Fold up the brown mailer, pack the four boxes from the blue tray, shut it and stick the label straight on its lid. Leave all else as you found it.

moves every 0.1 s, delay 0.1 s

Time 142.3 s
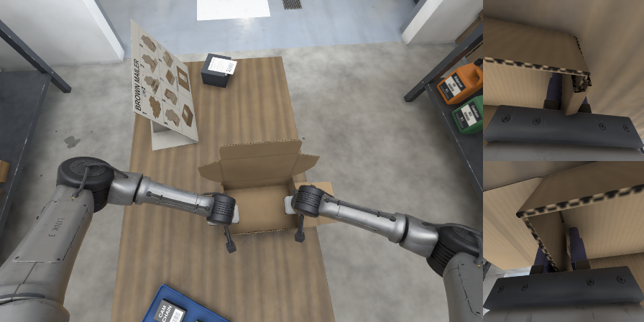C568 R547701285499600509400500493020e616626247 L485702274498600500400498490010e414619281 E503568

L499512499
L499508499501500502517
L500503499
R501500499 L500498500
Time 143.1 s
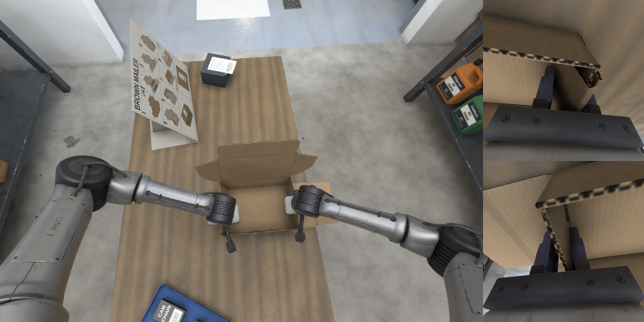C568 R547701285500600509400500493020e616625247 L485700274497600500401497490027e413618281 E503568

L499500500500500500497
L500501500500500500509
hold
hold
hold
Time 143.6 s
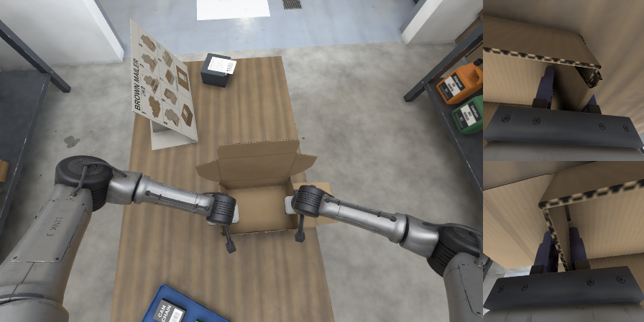C568 R547701285499600509400500493020e616625247 L485700274497600500401497490027e413618281 E503568

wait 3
L500500500500500500490
L500500500500500500490
L499500500500500501490
hold
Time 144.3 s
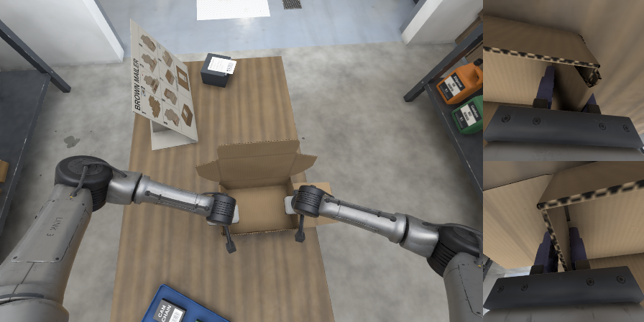C568 R547701285499600509400500493020e616625247 L485700274497600501401497490026e413618281 E503568

L500501500500500500491
hold
hold
L500500500
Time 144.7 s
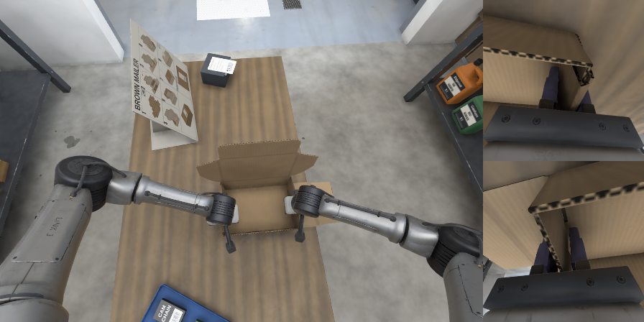C568 R547701285499600509400500493020e616625247 L485700274497600501401497490017e413618281 E503568

hold
hold
R500501501499499500500
R499501502497498500500
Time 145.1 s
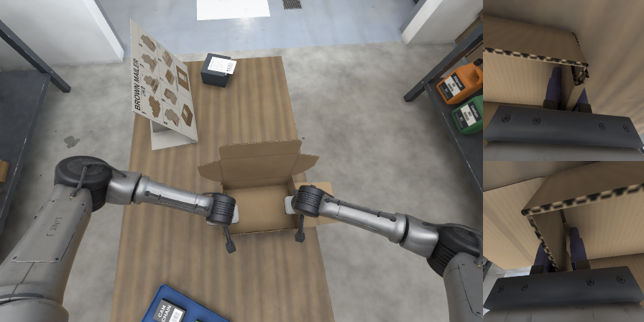C568 R547701285499600509400500493020e616625247 L485700274498600501401498490011e413618281 E503568

R498501502495498500500
R498502502495499500500
R499504502496500500500
R501506501 L500501500
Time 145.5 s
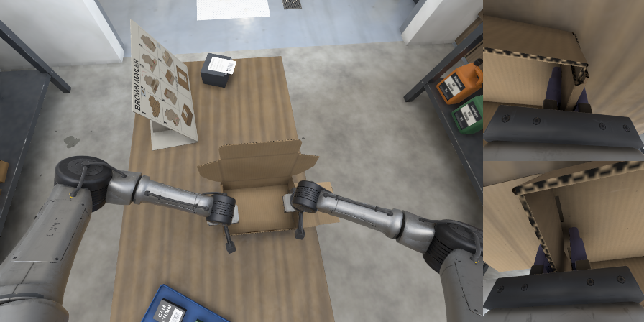C568 R547702286499600503400499491020e614625249 L485700274497600501401497490011e413618281 E503568

R501506499 L500503500
L500504500
L500506500
R500504499 L500507499
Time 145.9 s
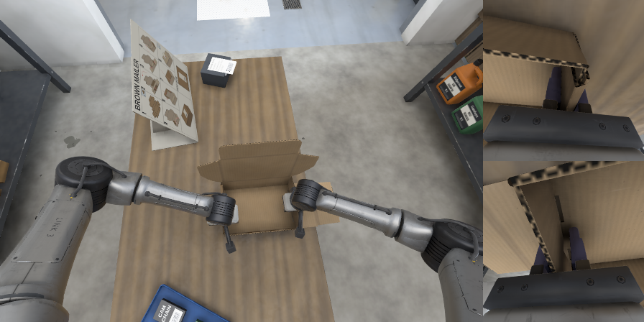C568 R547703286499600501400499491020e614626249 L485701274498600501400498490011e413619281 E503568

L500509499e505501501
L500510499e505502501
L500512499
L499514500
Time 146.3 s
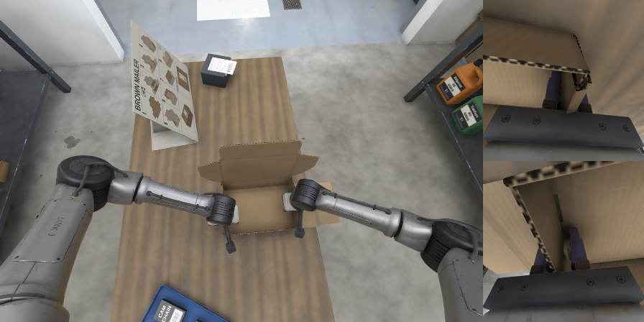C568 R547703286499600501400499491020e614626249 L485702274498600500400498490011e414618281 E503568

L499515500
L499516500
L499516500
L499516500
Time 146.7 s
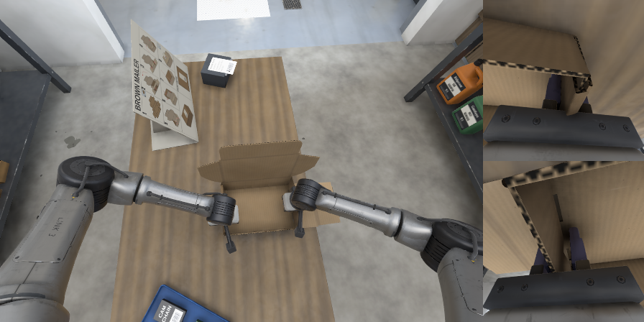C568 R547703286499600501400499491020e614626249 L485702274498600500400498490011e414619281 E503568

hold
R502503497
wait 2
L499511500501500502507
L499506500
L499500500
L500496500
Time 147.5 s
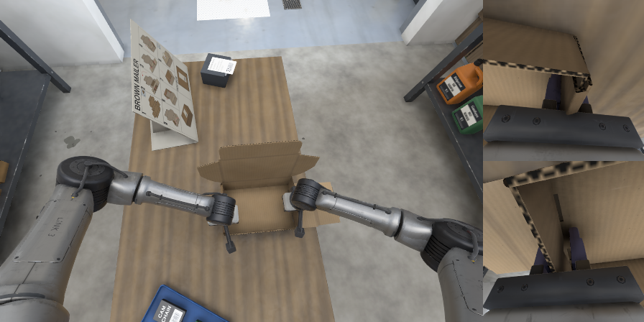C568 R547703286499600501400499491020e614626249 L485701274498600500400498490011e413619281 E503568

L500495501
L500496503
L499498508500500500500
L498500513
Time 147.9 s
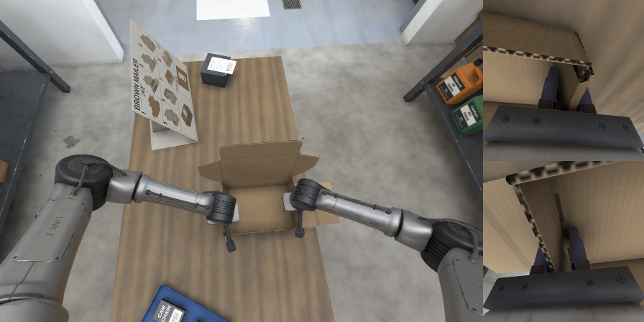C568 R547703286499600501400499491020e614626249 L485700275497600500400497491018e413618282 E503568

L497500515
L498500513
L499500508
Le502496503
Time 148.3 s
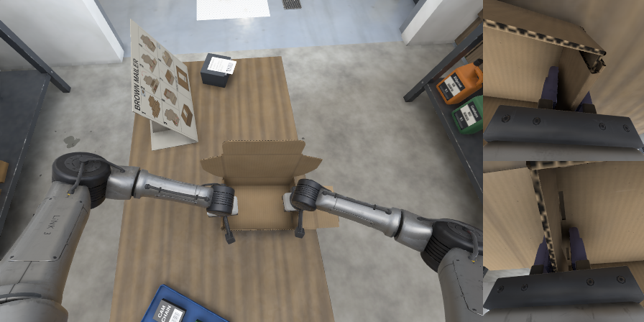C568 R547703286499600501400499491020e614626249 L484700281497600500400497491018e413616282 E503568

hold
L499500500500500500491
L499501499
hold
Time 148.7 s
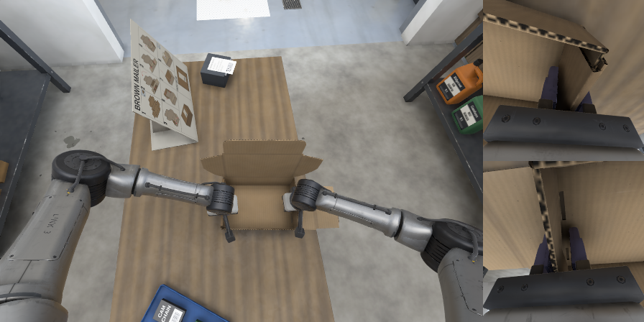C568 R547703286499600501400499491020e614626249 L484700281497600500400497491018e413615283 E503568

hold
L500501499500499501495
hold
hold
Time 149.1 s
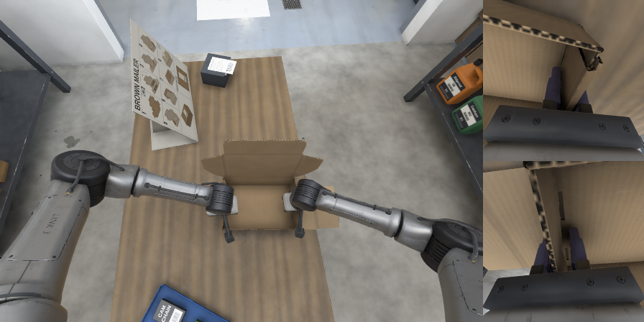C568 R547703286499600501400499491020e614626249 L484700281498600500400498492012e413615283 E503568

hold
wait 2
L500501500500503502500
L500501500500507502500
L500500500499505502500
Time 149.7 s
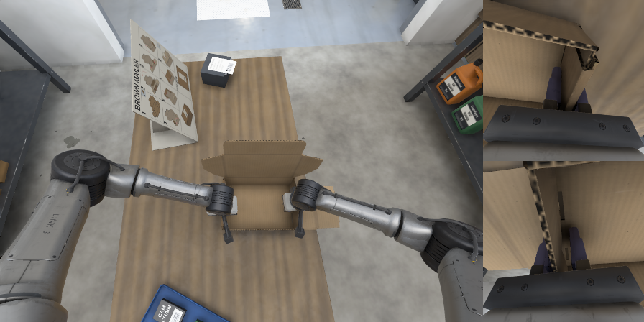C568 R547703286499600501400499491020e614626249 L484700281498600501400498497010e413615283 E503568

L500501500
L500503499
L500505499
L500507499
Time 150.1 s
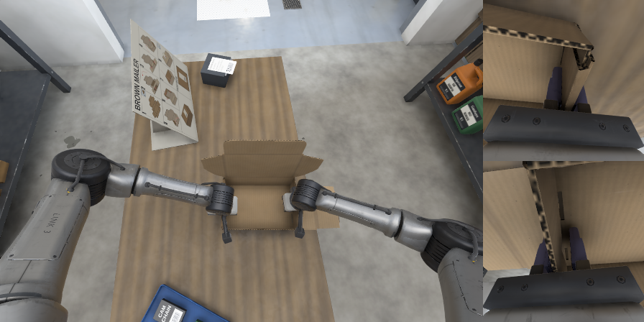C568 R547703286499600501400499491020e614626249 L484700281498600501400498500009e413615284 E503568

L500509499
L499511499
L499513499500500502500
L499513498
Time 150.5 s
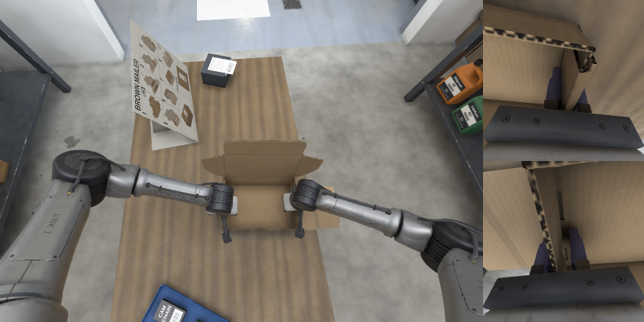C568 R547703286499600501400499491020e614626249 L484701281499600500400499500010e413615283 E503568

L499514498
L499515498
L499516498
hold
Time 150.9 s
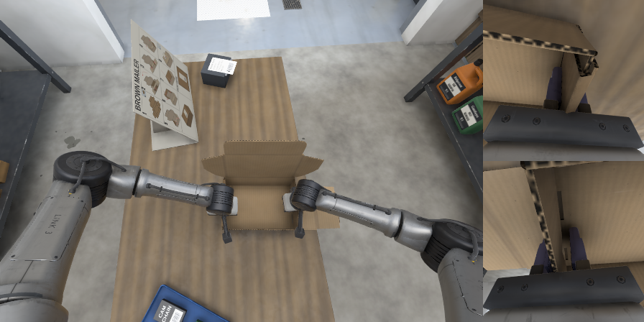C568 R547703286499600501400499491020e614626249 L484702281499600500400499500010e414616283 E503568

hold
hold
hold
hold
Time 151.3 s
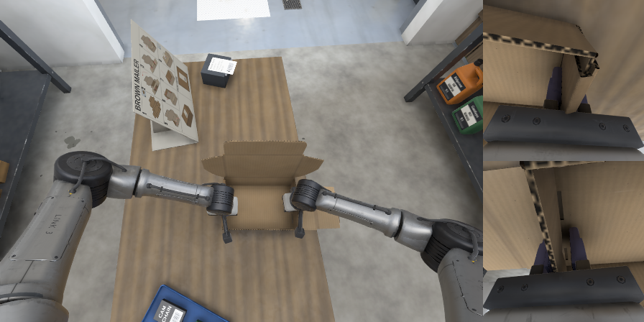C568 R547703286499600501400499491020e614626249 L484702281498600500400498500010e414616283 E503568

hold
hold
hold
hold
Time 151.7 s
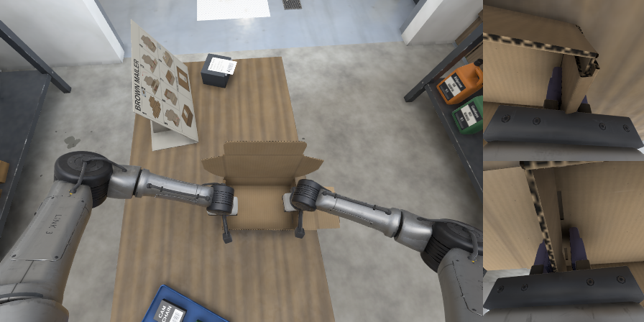C568 R547703286499600501400499491020e614626249 L484702281498600500400498500010e414616283 E503568

hold
hold
hold
hold
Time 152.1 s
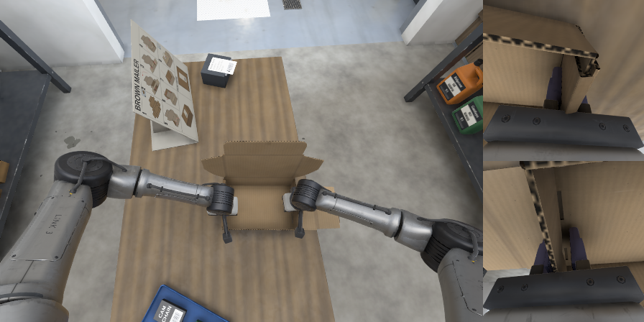C568 R547703286499600501400499491020e614626249 L484702281498600500400498500010e414616283 E503568

hold
hold
hold
hold
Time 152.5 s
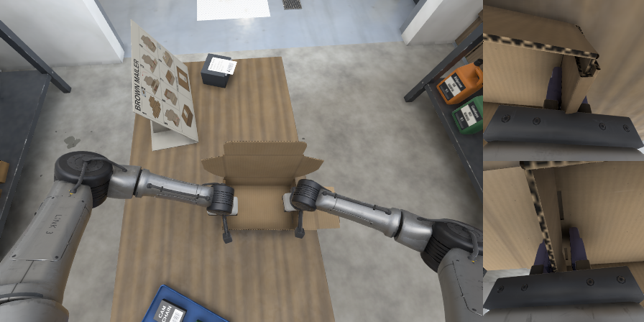C568 R547703286499600501400499491020e614626249 L484702281498600500400498500010e414616283 E503568

hold
hold
hold
L499515499
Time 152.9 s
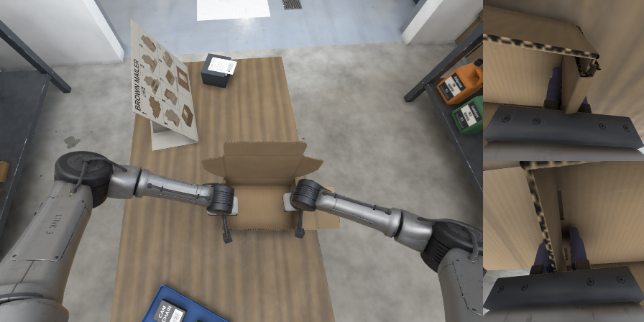C568 R547703286499600501400499491020e614626249 L484702281498600500400498500010e414616283 E503568

L499516499
L499517499
L498518499
hold
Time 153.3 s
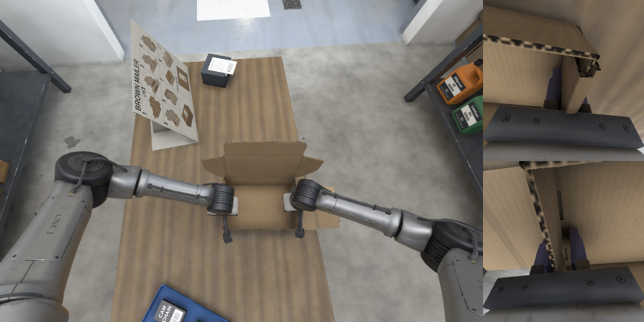C568 R547703286499600501400499491020e614626249 L484702281498600500400498500010e414616283 E503568

L498519499
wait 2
L499513499
L499508499500500502495
L499502499500500501495
R501500498 L499497499500500501495e502495503
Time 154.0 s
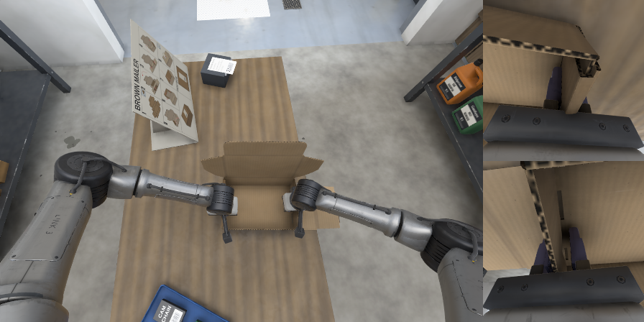C568 R547703286499600501400499491020e614626249 L484702281498600500400498500010e414616283 E503568

R500490498
R500477499501501500540 L500498500
R504461500500502500540
R510453498500502500540e519477501
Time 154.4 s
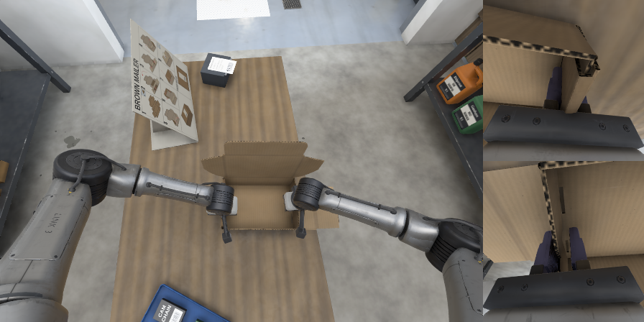C568 R547696285499600501400500492020e615624249 L484701281497600500400497500009e414615284 E503568

R526463495500502500540e527474492
R543480491499502500540e533474479
R556494487499502500540e536474469 L500501500500500499500
R561501487499502500535e534473465 L500501500500500498500
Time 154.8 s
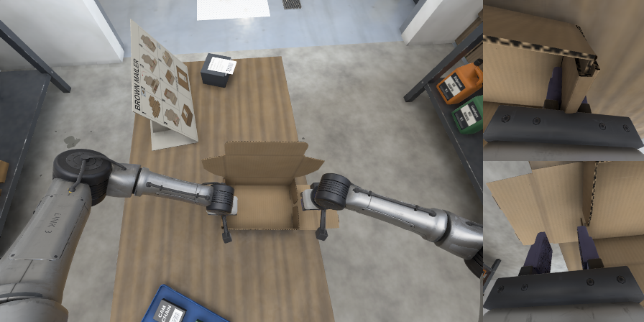C568 R560682283499600501400499495044e627614245 L484701281498600500400498500009e414615284 E503568

R563509490e529475466 L499500500500500497500
R563514494500502500500e522478470 L499500500501500496500
R562518497500502500500e516482475
R559521499500502500500
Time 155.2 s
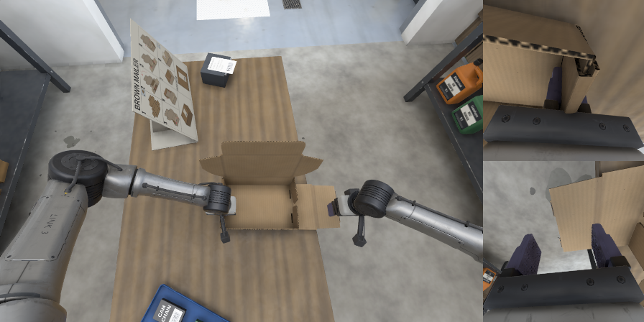C568 R587687279499600500400499497074e639603231 L484701281502600501400502500009e412615283 E503568

R548528500500502499500
R532534500
R510535500
R494531500
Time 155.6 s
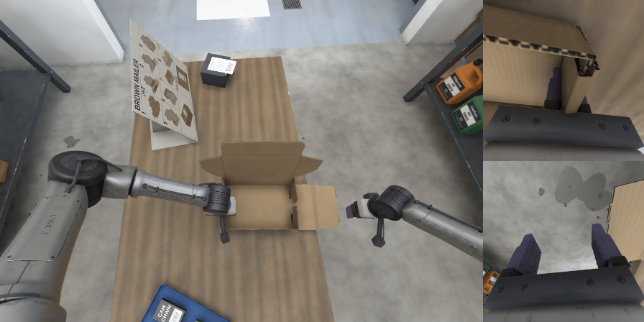C568 R605699279500600500400500500074e642602226 L484701281502600500400502500009e412615283 E503568

R488519500500500500500
R488508500
R490500500
R490496500
